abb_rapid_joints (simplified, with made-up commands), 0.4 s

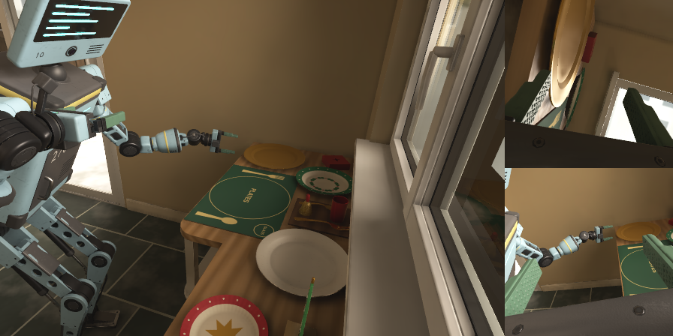R joints 28 68 38 121 -32 68 -39, 357 -309 463, 25 97 -7, 97 -24 2, 110. L joints 42 29 10 77 -113 21 48, 665 512 74, 99 2 -15, 15 1 99, 79. Torso joints 398. Base. Camera 657 -971 670, 7 89 -44, 100 -5 5
T_ROB_R: MoveAbsJ [28.4,68.4,38.5,120.7,-31.6,67.6,-39.3], v10, fine, tool0;
T_ROB_R: g_MoveTo 110.0;
T_ROB_L: MoveAbsJ [41.6,28.7,9.9,76.9,-113.1,20.7,48.3], v10, fine, tool0;
T_ROB_L: g_MoveTo 79.0;
Set_torso [398.1];
Set_base [0.0,0.0,0.0];

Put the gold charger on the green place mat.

T_ROB_L: MoveAbsJ [45.8,28.9,6.4,69.3,-105.8,17.9,40.2], v80, fine, tool0;
